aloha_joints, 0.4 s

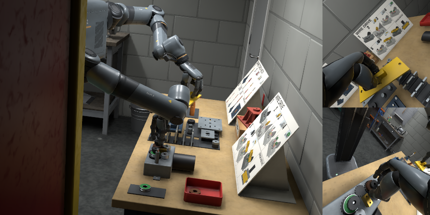R joints 57 53 -77 74 -60 74 72, 485 -126 944, -1 1 -100, -62 78 1, 35, tips 17 21 123, 26 72 125, 6 73 125, -13 40 66. L joints 50 84 -72 136 33 -59 80, 507 192 1045, 0 0 -100, -100 5 0, 7, tips 17 -33 123, 24 -57 125, 6 -57 124, -14 -43 56. Torso joints 773. Base. Camera 928 -1528 1534, -29 91 -30, 94 33 10
[0.866, 1.463, -1.257, 2.378, 0.580, -1.038, 1.404, 0.07, 0.017, -0.033, 0.123, 0.024, -0.057, 0.125, 0.006, -0.057, 0.124, -0.014, -0.043, 0.056, 0.999, 0.917, -1.343, 1.297, -1.048, 1.292, 1.255, 0.36, 0.017, 0.021, 0.123, 0.026, 0.072, 0.125, 0.006, 0.073, 0.125, -0.013, 0.040, 0.066, 0.773, 0.000, 0.000, 0.000]

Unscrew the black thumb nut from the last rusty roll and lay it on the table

[0.866, 1.464, -1.257, 2.378, 0.581, -1.037, 1.404, 0.00, 0.023, -0.072, 0.102, 0.022, -0.032, 0.112, 0.006, -0.039, 0.114, -0.013, -0.043, 0.056, 0.991, 0.908, -1.347, 1.286, -1.053, 1.283, 1.246, 0.36, 0.017, 0.021, 0.123, 0.026, 0.072, 0.125, 0.006, 0.073, 0.125, -0.013, 0.040, 0.067, 0.773, 0.000, 0.000, 0.000]
